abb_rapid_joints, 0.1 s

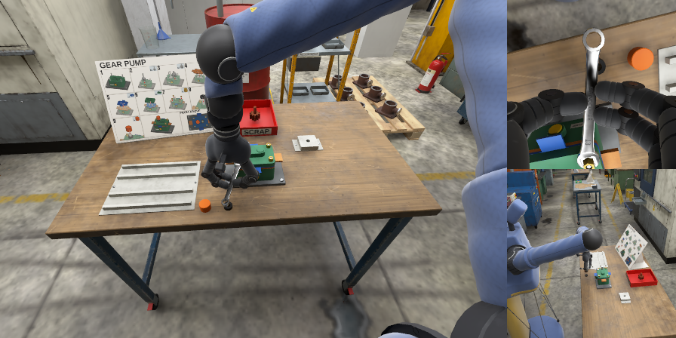R joints 116 27 -111 128 -69 11 124, 580 -52 87, 2 1 -100, 42 91 2, 6, tips 0 -15 159, 15 13 160, -15 13 160. Torso joints 648. Base. Head -12 45. Camera 136 -22 586, 69 -15 -71, -21 -98 0
MoveAbsJ [115.9,27.1,-111.3,127.8,-68.7,11.3,123.6], vmax, fine, tool0;
g_MoveTo 5.5;
Set_thumb [0.0,-15.4,158.8];
Set_index [15.2,12.5,159.6];
Set_middle [-15.2,12.7,159.9];
Set_torso [647.6];
Set_base [0.0,0.0,0.0];
Set_head [-12.2,44.6];

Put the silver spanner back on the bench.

MoveAbsJ [115.9,27.1,-111.2,128.0,-68.7,11.4,123.7], vmax, fine, tool0;
g_MoveTo 0.0;
Set_thumb [0.0,-8.4,153.8];
Set_index [15.2,8.5,157.7];
Set_middle [-15.2,9.5,158.8];
